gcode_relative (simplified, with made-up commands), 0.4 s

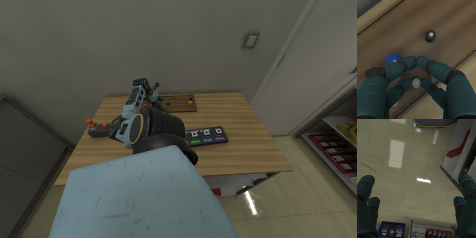R 411 -181 274, 0 0 -100, 0 100 0, 112, tips 19 -66 131, 19 66 131, -19 66 131, -19 -66 131. L 117 769 65, 38 30 -88, 61 -79 0, 0, tips 19 6 130, 19 -7 130, -19 -13 131, -19 13 131. Base. Head 74 47. Camera 73 78 618, 18 65 -74, 96 -27 0

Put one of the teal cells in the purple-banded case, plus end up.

T2 G91 G1 X7.6 Y-8.1 Z35.3
